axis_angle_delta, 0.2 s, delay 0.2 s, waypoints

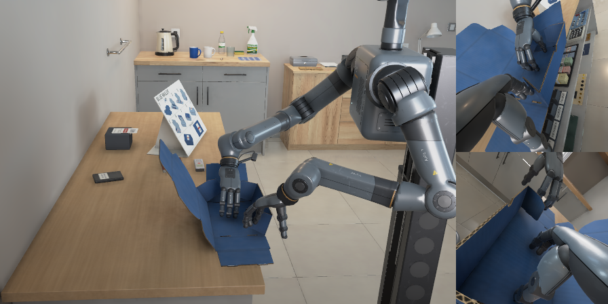R 500 22 818, 6 2 -100, -14 99 1, 78, tips 18 -2 123, 28 93 125, 6 92 125, -17 94 121. L 375 195 849, 4 -1 -100, -85 52 -4, 94, tips 17 9 123, 28 -100 126, 6 -103 125, -18 -103 121. Base. Camera 384 1426 1519, 9 -94 -34, -99 -10 3

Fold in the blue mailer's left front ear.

right position: 0.0 -0.2 -1.5; rotation: 0.93 0.33 0.14 0.8; gripper: 7.5; thumb: -0.1 0.5 0.0; index: 0.0 0.1 0.0; middle: 0.0 0.1 0.0; ring: 0.0 0.0 0.0
left position: 2.0 4.6 0.2; rotation: 0.07 0.95 -0.31 0.1; gripper: 9.6; thumb: 0.0 0.0 0.0; index: 0.0 -0.4 -0.1; middle: 0.0 0.0 0.0; ring: 0.0 0.1 0.0
base: 0.0 0.0 0.0
